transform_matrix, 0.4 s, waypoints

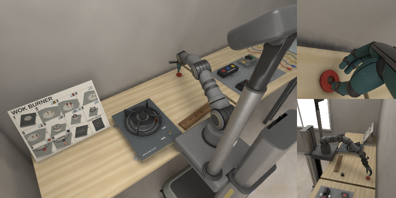R 651 -246 61, 2 -1 -100, 71 -71 2, 25, tips 13 20 105, 20 57 105, 6 58 105. Base. Camera -221 604 938, 59 -39 -71, -55 -83 -1
matrix: 0.707 0.707 0.015 0.651 0.708 -0.706 -0.011 -0.246 0.003 0.019 -1.000 0.061; gripper: 0.025; thumb: 0.013 0.020 0.105; index: 0.020 0.057 0.105; middle: 0.006 0.058 0.105
base: 0.000 0.000 0.000

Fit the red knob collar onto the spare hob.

matrix: 0.706 0.708 0.016 0.651 0.708 -0.706 -0.013 -0.245 0.002 0.020 -1.000 0.062
base: 0.006 -0.022 0.000
